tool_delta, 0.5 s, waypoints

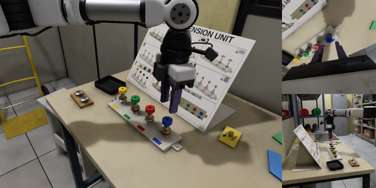R 81 288 413, -1 100 0, 34 0 -94, 40. Camera 417, 1 54 84, 100 -3 0

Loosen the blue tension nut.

R502500555500500487500
